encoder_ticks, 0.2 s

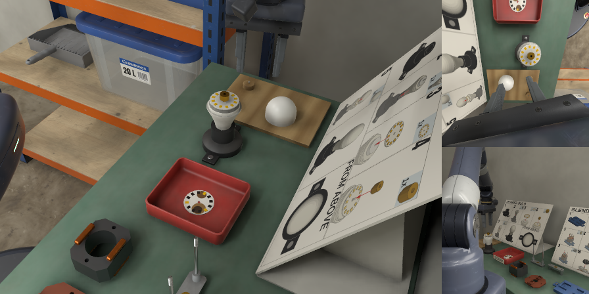R joints -23 47 69 0 65 120, 553 206 145, 0 -1 -100, -99 13 0, 47. Torso joints 514. Camera 493 -394 547, 1 71 -70, 100 3 3
1790,2578,2833,2046,2784,3418,47,514

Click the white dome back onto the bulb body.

1779,2650,2714,2044,2831,3139,76,514
